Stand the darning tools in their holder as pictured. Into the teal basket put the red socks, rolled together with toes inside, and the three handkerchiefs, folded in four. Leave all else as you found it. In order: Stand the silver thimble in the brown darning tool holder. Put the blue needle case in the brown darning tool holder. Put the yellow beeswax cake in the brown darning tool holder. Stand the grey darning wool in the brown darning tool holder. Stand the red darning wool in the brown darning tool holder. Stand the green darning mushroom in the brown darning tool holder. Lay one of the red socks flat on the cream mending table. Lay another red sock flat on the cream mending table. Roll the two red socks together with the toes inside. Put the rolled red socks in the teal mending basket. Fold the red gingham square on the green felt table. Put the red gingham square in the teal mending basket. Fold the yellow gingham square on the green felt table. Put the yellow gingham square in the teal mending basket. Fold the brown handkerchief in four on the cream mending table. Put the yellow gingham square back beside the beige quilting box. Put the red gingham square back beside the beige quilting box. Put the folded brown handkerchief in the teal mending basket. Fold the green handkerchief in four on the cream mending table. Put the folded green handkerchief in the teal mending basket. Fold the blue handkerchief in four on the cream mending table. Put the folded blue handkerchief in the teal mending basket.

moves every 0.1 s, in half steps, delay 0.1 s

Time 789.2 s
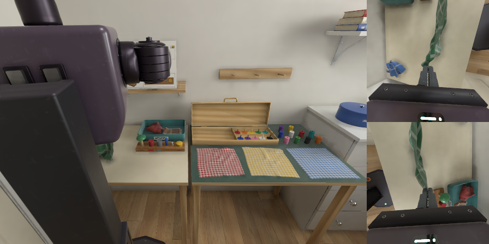C528 R401612445487594531507469595002e473520450 L343608446514594531502531405002e302544359

R502468499e497472499 L503468498e499470503
R501458497e497462499 L503458498e502462503
R502460496e497462499 L503460498e502462503
R503470498e497468499 L503468498e502468503
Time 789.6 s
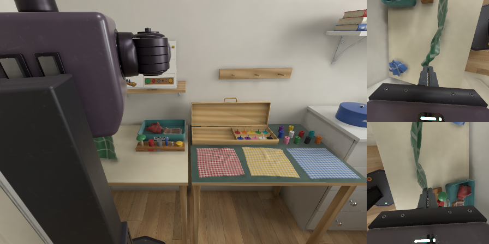C528 R400605444487594531507469595002e473515450 L343601446514594531502531405002e301538359

R503486498 L503484498
hold
hold
L502496499
